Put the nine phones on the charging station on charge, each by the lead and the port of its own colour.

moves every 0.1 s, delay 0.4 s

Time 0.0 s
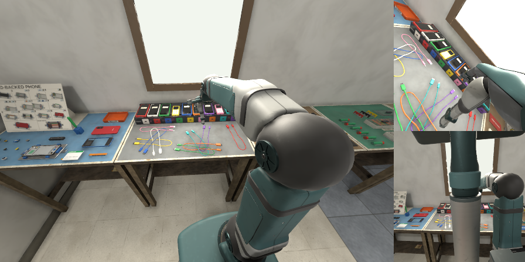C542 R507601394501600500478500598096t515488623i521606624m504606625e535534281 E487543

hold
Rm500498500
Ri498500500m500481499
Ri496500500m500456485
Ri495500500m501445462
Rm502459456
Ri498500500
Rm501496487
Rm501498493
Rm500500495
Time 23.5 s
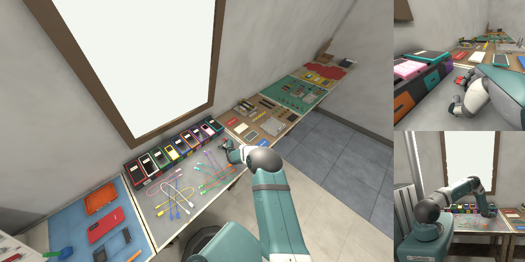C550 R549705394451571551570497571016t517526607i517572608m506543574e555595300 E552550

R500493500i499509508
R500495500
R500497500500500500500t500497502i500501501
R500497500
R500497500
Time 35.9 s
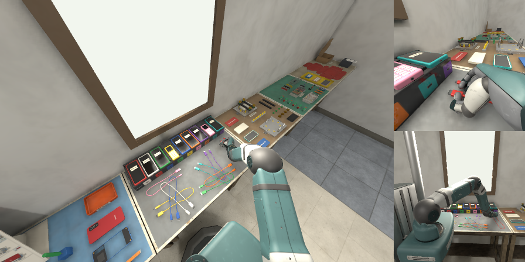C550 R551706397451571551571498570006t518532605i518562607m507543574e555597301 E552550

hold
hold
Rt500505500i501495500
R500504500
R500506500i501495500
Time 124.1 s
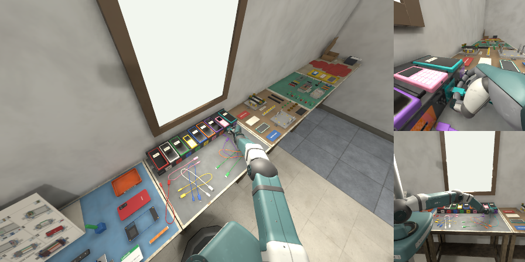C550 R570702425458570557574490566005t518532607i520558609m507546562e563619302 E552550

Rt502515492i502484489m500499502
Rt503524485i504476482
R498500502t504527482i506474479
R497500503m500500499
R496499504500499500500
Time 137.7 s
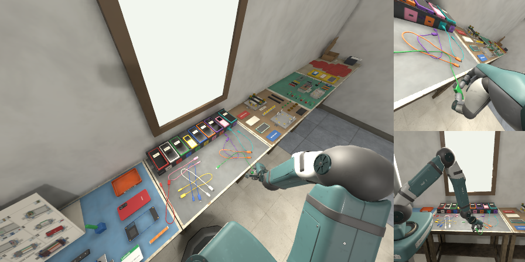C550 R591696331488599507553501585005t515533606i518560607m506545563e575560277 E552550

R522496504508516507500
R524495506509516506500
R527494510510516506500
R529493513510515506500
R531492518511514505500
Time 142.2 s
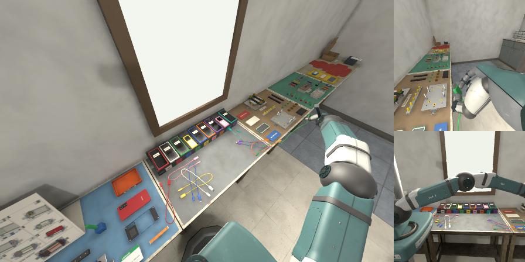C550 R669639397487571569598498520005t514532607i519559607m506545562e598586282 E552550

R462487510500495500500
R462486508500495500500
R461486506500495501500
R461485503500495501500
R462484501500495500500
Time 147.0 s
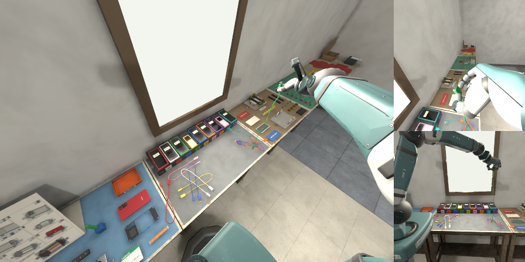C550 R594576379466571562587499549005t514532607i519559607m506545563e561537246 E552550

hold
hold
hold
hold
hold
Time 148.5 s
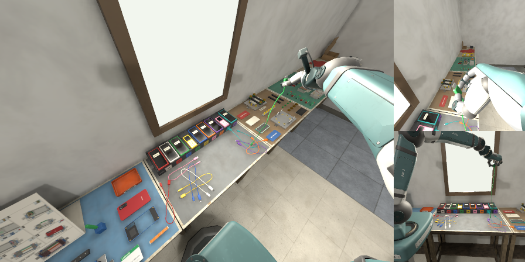C550 R594573379466570562587499549005t514532607i519559607m506545563e561537246 E552550

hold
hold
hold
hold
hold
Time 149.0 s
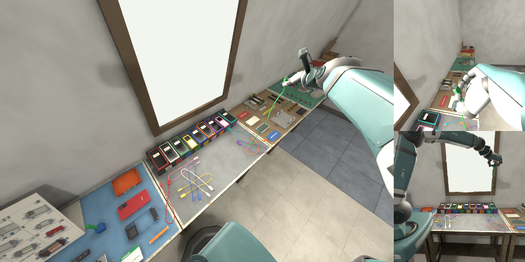C550 R594573379466570562587499549005t514532607i519559607m506545563e561537246 E552550

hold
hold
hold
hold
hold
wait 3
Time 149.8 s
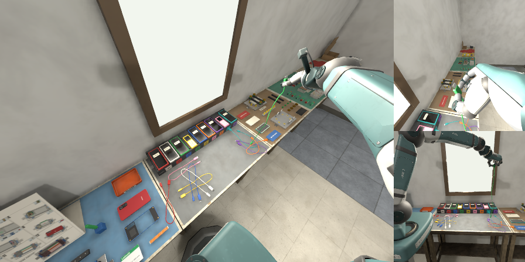C550 R594573379466570562587499549005t514532607i519559607m506545563e561537246 E552550

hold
R488511508500497500500
R476524517500495500500
R470531523500494500500t501507497i501492496
R470531523500494500500
R470529522500494500500
R469529521500494500500i500493496
R469530522500494500500
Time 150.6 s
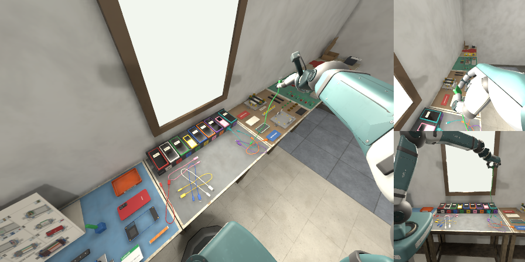C550 R588579384464571561585499553005t514532607i519559607m506545563e560538251 E552550

R469530522500494500500
R470529522501495500500
R471527520501495500500
R481517513500497500500
R493506505
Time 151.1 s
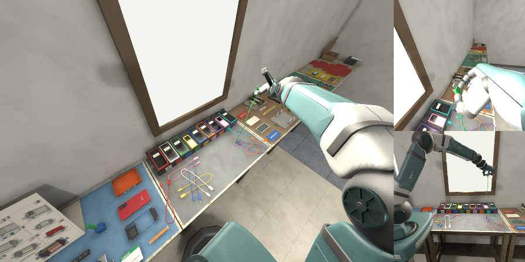C550 R571597396457571556578498562005t514532607i518559607m506545563e559544262 E552550

hold
hold
hold
B497500500
R500500499 B488500499
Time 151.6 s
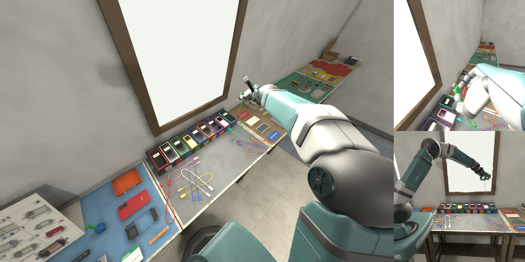C550 R563604402455571554575498566005t514532607i518559607m506545563e557548268 E552550

B476500499
B464500499
B454500500
B446500499
B439500499
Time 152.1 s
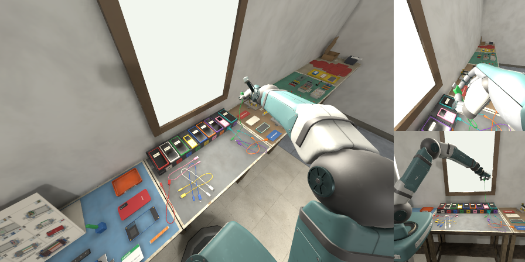C550 R563605402454571554575499566005t514532607i518559607m506545563e556548267 E552550

B434500499
B431500499
B432500499
B434500499
B439500499
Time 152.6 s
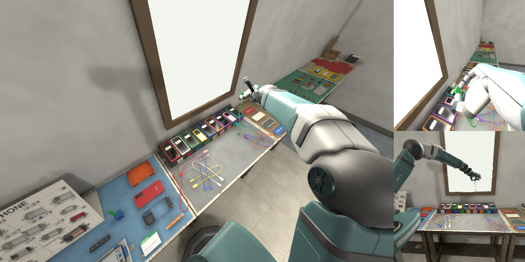C550 R563605402455571554575498566005t514532607i518559607m506545563e554548265 E552550

B446500499
B455500499
B465500499
B476500499
B488500500
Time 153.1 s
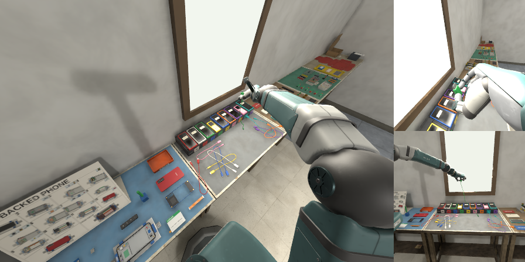C550 R563604402455571554575498566005t514532607i518559607m506545563e556548267 E552550

hold
hold
hold
hold
hold
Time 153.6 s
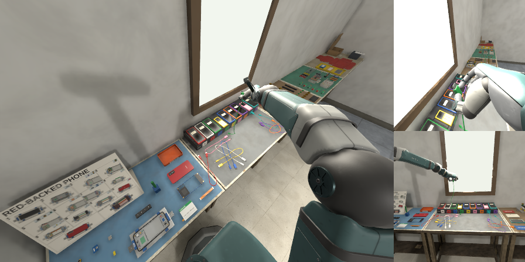C550 R563604402455571554576498566005t514532607i518559607m506545563e558548268 E552550

hold
hold
hold
hold
hold
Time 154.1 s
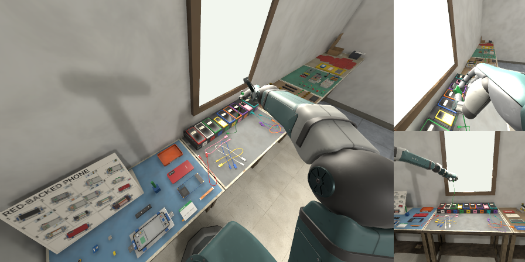C550 R563604402455571554575498566005t514532607i518559607m506545563e557548268 E552550

R517495514500502500500
R534489528500505500500
R543487536500506500500
R543487535500505500500t502507496i502492495
R543487532501505500500t501509495i502490494
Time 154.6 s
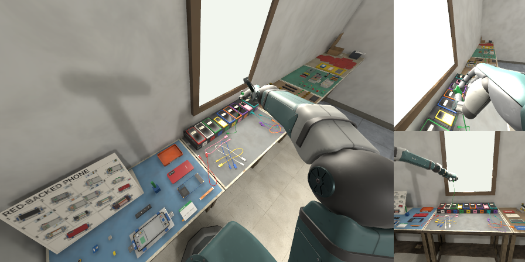C550 R563604402455571554576498565005t514532607i518559607m506545563e558549270 E552550

R544488527501506500500t501511494i502489493
R543493508501506500500t501512493i502487492
R540498487501506500500t502514493i503486491
R534503471501506500500t502512494i502487492
R531510465501506500500t502507496i499492495m500500499
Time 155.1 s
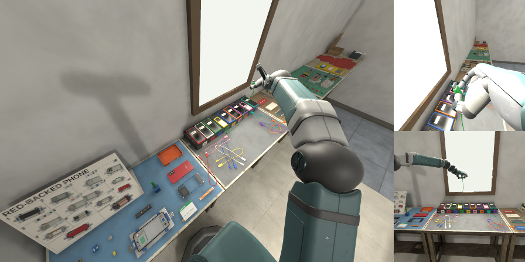C550 R587597421461571558582499557005t514532607i518559607m506545563e567567286 E552550

R530522466500505500500t503507497
R528531467500505500500t503509496i502490494
R528537467500505500500t502510495i501489493m500500501
R527539467499505500500t502512494i501488492
R526539468499505500500t503513493i503486491
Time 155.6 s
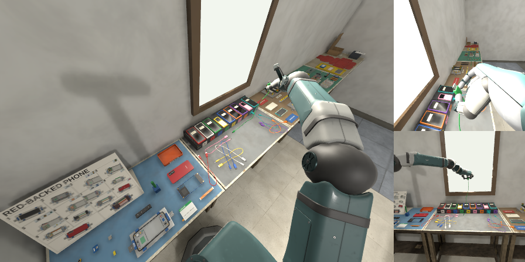C550 R605602409467570563588498548005t513533607i520559607m506545562e571558276 E552550

R526540468500505500500t503515492i503485490
R526539469500505500500
R526540468499506500500
R522541468499505500500
R514542469500504500500t502513493i501487491
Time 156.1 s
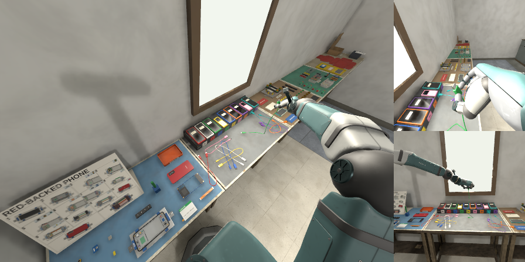C550 R617620394472571565591498541005t513532607i518559607m506545563e574553270 E552550

R497541472t503514493i502486490
R479539478500499500500i501486490
R466537487500496500500i502485490
R460536495499494500500t503510495i503488492m500500499
R463538506499493500500t503506496i502492495
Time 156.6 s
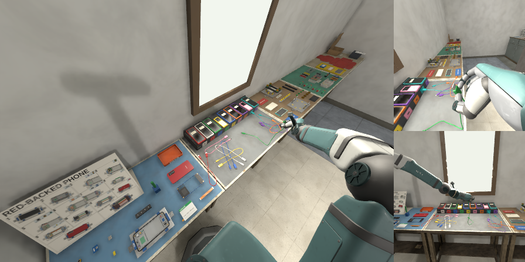C550 R627641378478571567595498533004t513533607i521558607m506545563e579554269 E552550

R467541516500494500500t503506497i500493496
R473543524500494500500i497495497
R477543528500495500500i499493496
R478543529500495500500t501508496i501491495
R479543529500495500500t501510495i503489493m500500501
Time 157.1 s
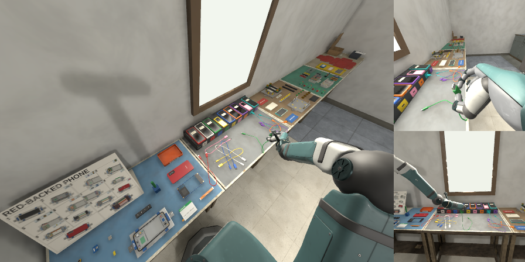C550 R610661375473571565591498541004t514533607i521558607m506545562e576560277 E552550

R479541530501495500500t501511494i503488492
R478538530501496501500t501513493i502487491
R479531528502497501500t502514493
R480524526502497501500
R480520526502497501500i501486491
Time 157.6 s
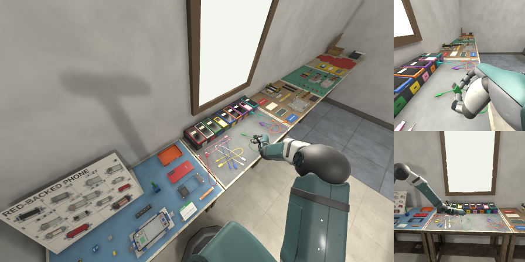C550 R596686391466571562587498550004t514533607i522558607m506545563e575581292 E552550

R479519527502497502500
R480519527503498502500
R481517526503498501500t503517489i502491497
R484514520502498501500t505516489i499499506
R488512515t505514491i499502509
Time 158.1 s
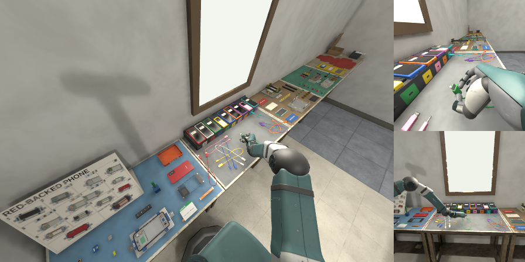C550 R586698404461569561584498555004t514532608i519557605m506545563e570599299 E552550

R492510510501499500500t504512492i498504510m500499501
R495508507t503510494i499501506m500499502
R498505503t503511493m500500501
R499503501500500500500t503512492i499500505
Rt503513492i499499505
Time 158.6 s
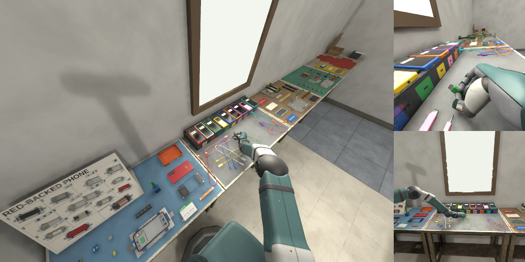C550 R578706415457566562582499558000t516538607i521545598m507545563e567613302 E552550

hold
Rt503514491
R500500500t503517490i500496503
Rt503518489
Rt504519488i500495502
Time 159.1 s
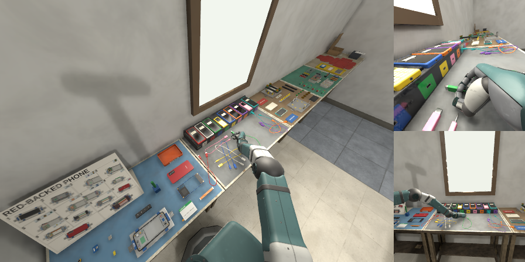C550 R577707416457566562581498558000t516538608i521544599m507545564e566615302 E552550

Rt505520487i501494501
Rt505521486i501494500m500500499
Ri501494500
R500500500
Rt506521485i501494500
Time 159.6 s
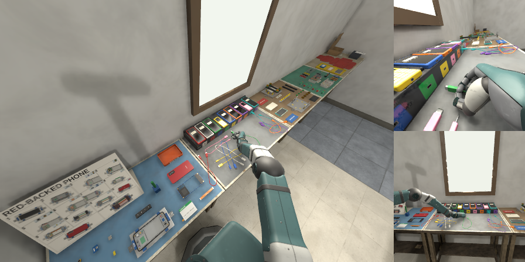C550 R577706416457566562581498558000t515539609i521543599m507545564e566614302 E552550

Rt506521485
hold
hold
Rt505515489i499501503m500500502
Rt503502495i497514507m500498504
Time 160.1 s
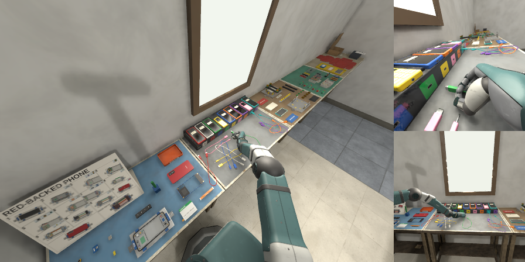C550 R577706416457566562581498558000t514540609i522541599m507545563e566614302 E552550

Rt503489497i496523508m500499509
Rt503486498i497523508m500501507
Ri497518506m500501505
R500500500t500495500i498509502m499500503
Ri499505501m499499504
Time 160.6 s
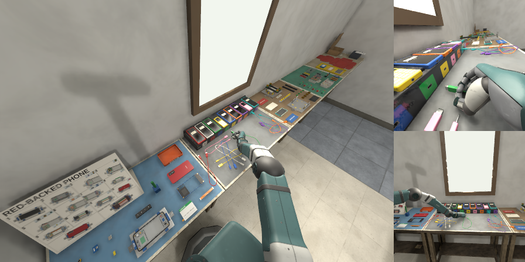C550 R577706416457566562581498558000t516535607i519556605m507543570e566614302 E552550

Ri499504501
R500497500
R501493500m500500501
R501490499i500499500
R501489499t500494500i500503500m500500499
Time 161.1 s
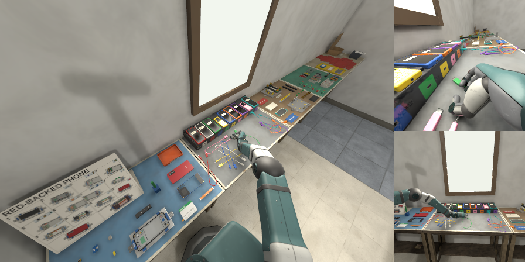C550 R577706416457566562581498558015t517527607i517569608m506543575e566614302 E552550

R500491500t498485506i498514508
R500495500t497483511i498514510
R500496500i499510508
R500497500i500505504
R500497500t500497502
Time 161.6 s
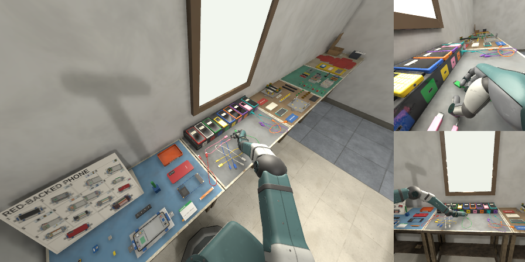C550 R577702416457566562581498558023t517521608i516575611m506543575e566610302 E552550

R500497500i500501501
R500497500t501499500
R500498500t501500500
R500498499
R500496499
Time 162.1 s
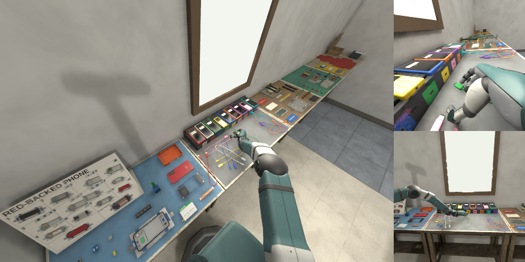C550 R577700416457566562581498558043t514507618i515587619m506543575e566609302 E552550

R501487498
R503476496
R505465493500501500500
R506461492
R505473494500501500500
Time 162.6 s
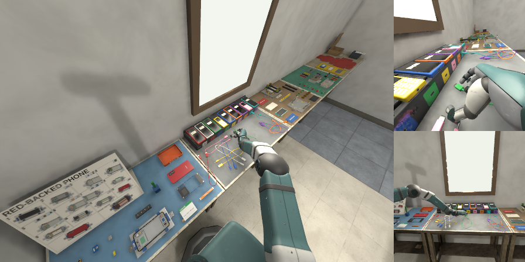C550 R577696415457566562581498558043t516508618i515586620m506543575e566606301 E552550

R502489498
hold
hold
R493501488502502504500t500502498i500496495
R486501477503504509500t501512488i501488488
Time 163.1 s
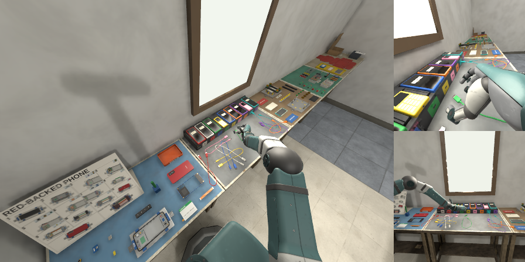C550 R579684413458566563582498557043t516508618i515586620m506543575e567592298 E552550

R483501473498505511500
R484501475490505512500t501509491i502491493
R485501476486505512500t501507497i501494498
R484501476485505511500t500506498i501494498m501500498
R484501475485505510500t500502500i500498500m500500499
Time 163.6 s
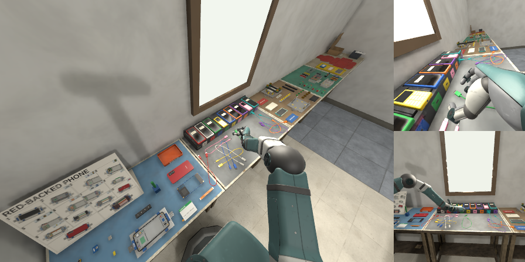C550 R575684406455561565584506553027t516518609i516575609m506543575e565587297 E552550

R485501475485506510500
R485500476485506510500t501500501m500500501
R484500476485506509500t501507498i502491497m500500499
R484501475484507508500t500500499i500499500m500500501
R484500475484507508500t500499500i500502501
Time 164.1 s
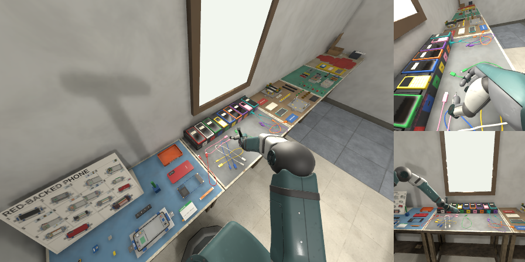C550 R567685392448566554585535539018t517523606i517569607m506543574e562576292 E552550

R484500475484507507500i499505502m500500501
R484501475484508506500
R484501475483508506500
R484501475483508505500
R484500475483508504500
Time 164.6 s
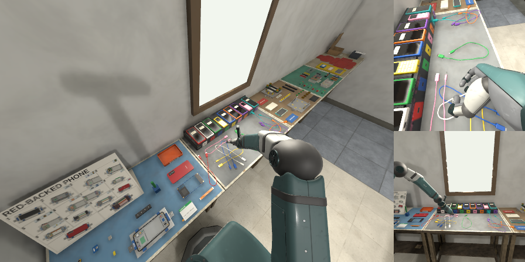C550 R558686379444571543582556516017t517525606i517569608m506543575e558570289 E552550

R484500475483508503500
R484500475483508502500
R484500475483508501500
R484501475483508500500
R484501474483508499500
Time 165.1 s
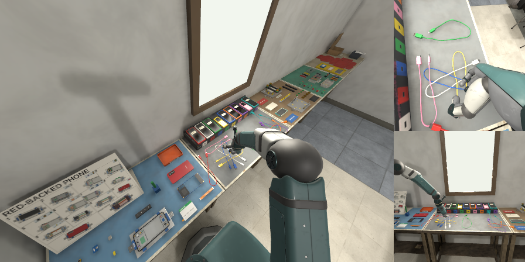C550 R549686364443577528576562482017t517524606i517570608m506543575e554567287 E552550

R484501474483507498500
R484501474483507497500
R484501474482507496500
R484500475483507495500
R485501475483506494500
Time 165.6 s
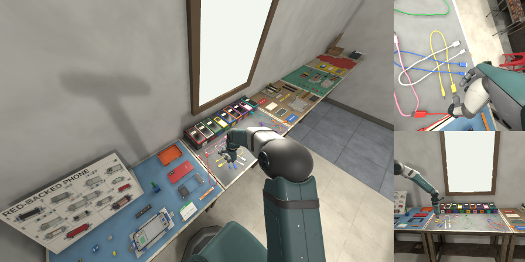C550 R541687350447584512572552454017t517524606i517570608m506543575e549567288 E552550

R485501475483506493500
R485501474483505492500
R484500475484504492500
R485501474484504491500
R485501474486504489500
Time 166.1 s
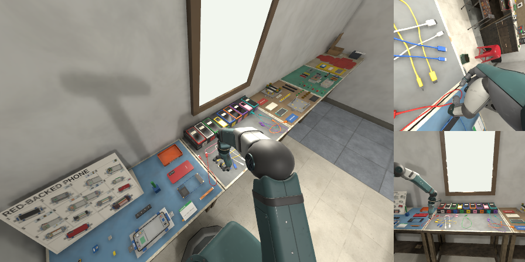C550 R533687337455589493569530434017t517524606i517570608m506543575e543572290 E552550

R484502473492505489500
R483501473500506488500
R484501472506507488500
R485500474509508489500
R491500483506505493500
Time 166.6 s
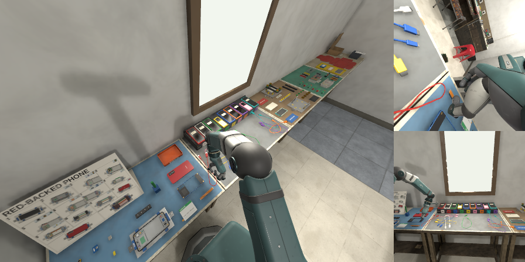C550 R525688322470592475566501425017t517524606i517570608m506543575e534577291 E552550

hold
R501500500500500500500
hold
hold
B503500500
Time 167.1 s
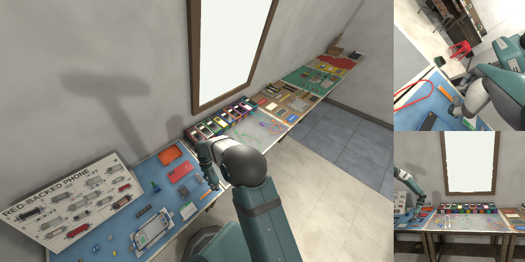C550 R519688313483597486558498419017t517524606i517570608m506543575e528571286 E552550

B507500500
B513500501
B519500501
B525500501
B530500501
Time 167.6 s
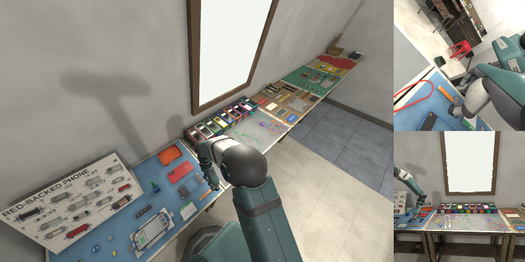C550 R520688313482597486558499419017t517524606i517570608m506543575e529571286 E552550

B535500501
B540500501
B545500502
B549500502
B554500502
